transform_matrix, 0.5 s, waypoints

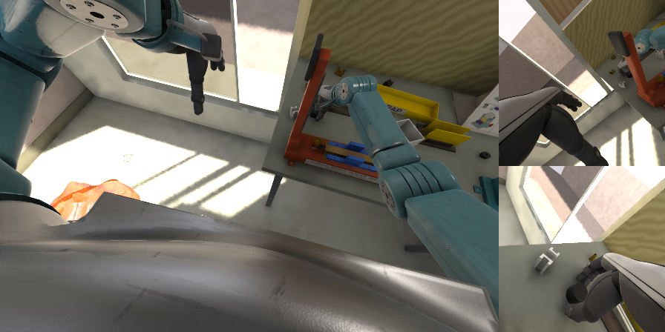R 653 -112 817, 1 0 -100, 93 36 0, 48, tips 15 15 124, 24 78 126, 6 78 125. L 387 158 1107, 0 0 -100, -100 0 0, 96, tips 15 12 123, 21 -106 124, 4 -106 125. Base. Camera 121 14 1361, 42 10 -90, 24 -97 0
right matrix: -0.357 0.934 0.006 0.653 0.934 0.357 -0.003 -0.112 -0.005 0.005 -1.000 0.817; gripper: 0.048; thumb: 0.015 0.015 0.124; index: 0.024 0.078 0.126; middle: 0.006 0.078 0.125
left matrix: 0.000 -1.000 -0.001 0.387 -1.000 0.000 0.000 0.158 0.000 0.001 -1.000 1.107; gripper: 0.096; thumb: 0.015 0.012 0.123; index: 0.021 -0.106 0.124; middle: 0.004 -0.106 0.125
base: 0.000 0.000 0.000

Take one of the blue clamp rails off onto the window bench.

right matrix: -0.357 0.934 0.006 0.635 0.934 0.357 -0.003 -0.122 -0.005 0.005 -1.000 0.866; thumb: 0.015 0.016 0.124; index: 0.024 0.078 0.125; middle: 0.006 0.077 0.125
